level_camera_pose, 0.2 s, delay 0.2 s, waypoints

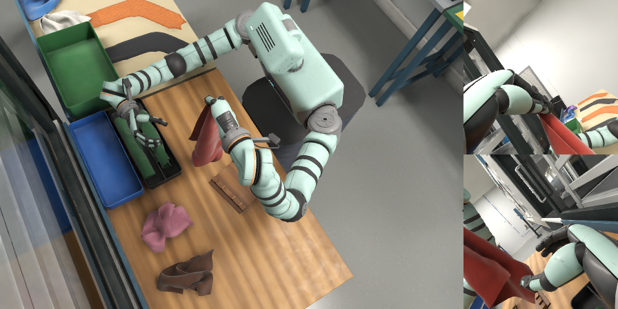R -130 937 480, 98 3 -21, -21 -1 -98, 44, tips 13 11 105, 18 68 105, 4 68 106. L 17 714 444, -29 68 67, 47 71 -52, 0, tips 11 -40 104, 18 -39 104, 3 -42 107. Base. Camera 1938, 8 91 40, 100 -8 0
R468734370598503479479499402044t500500500i500500500m500500500 L504678361471568567547571448000t500500500i500500500m500500500 B500500500

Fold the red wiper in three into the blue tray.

R471726369597512479479499402043m500499500 L504674361472568567547571447000t504477490i497514493m501512494 B500499500
